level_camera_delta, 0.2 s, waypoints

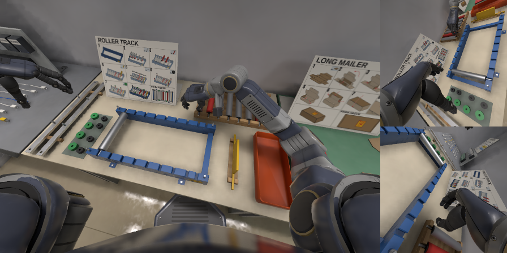R 13 448 407, -4 96 27, -98 -9 19, 33, tips 15 23 124, 23 71 125, 6 71 125, -10 40 66, -21 39 60. L -447 296 310, 0 100 0, -82 0 -58, 96, tips 15 12 123, 21 -106 124, 4 -106 125, -13 -107 122, -28 -104 102. Base. Head 0 56. Camera 560, 0 83 56, 100 0 0

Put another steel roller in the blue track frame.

R552501514498500500499t500500500i500501500m499500500r500500500l500500500 L500500500500500500500 B500500500 E500500
